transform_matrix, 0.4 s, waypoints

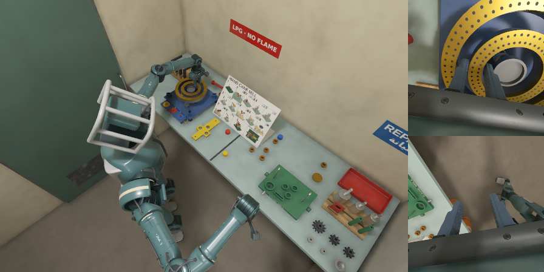R 415 -379 1173, 0 0 -100, -95 -33 0, 46. L 446 651 975, 0 0 -100, -87 -49 0, 27. Base. Camera 231 -579 2153, 11 55 -83, 97 -23 -2
right matrix: 0.327 -0.945 0.004 0.415 -0.945 -0.327 -0.003 -0.379 0.004 -0.003 -1.000 1.173; gripper: 0.046
left matrix: 0.491 -0.871 -0.003 0.446 -0.871 -0.491 0.003 0.651 -0.004 0.001 -1.000 0.975; gripper: 0.027
base: 0.000 0.000 0.000

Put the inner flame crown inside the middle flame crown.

left matrix: 0.492 -0.870 -0.004 0.446 -0.870 -0.492 0.003 0.650 -0.004 0.002 -1.000 0.979; gripper: 0.037
